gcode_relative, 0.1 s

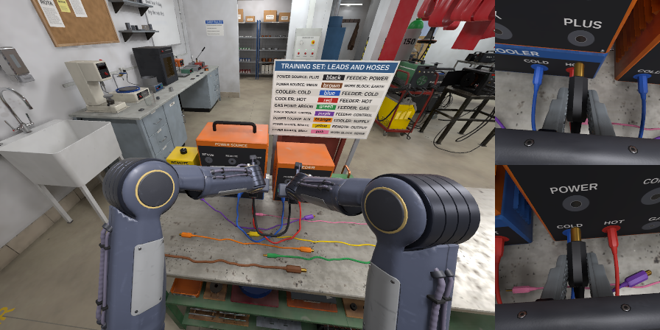R 621 -112 136, 63 0 -77, 0 -100 0, 21. L 621 34 156, 64 0 -77, 0 -100 0, 21. Base. Camera 61 8 690, 80 8 -59, 10 -100 0

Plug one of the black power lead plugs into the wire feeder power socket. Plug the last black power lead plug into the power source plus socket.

T1 G91 G1 X4.3 Y-0.7 Z1.2 A0.0 B0.0 C0.0 S0.3
T2 G91 G1 X3.8 Y0.5 Z1.1 A0.0 B0.0 C0.0 S0.3
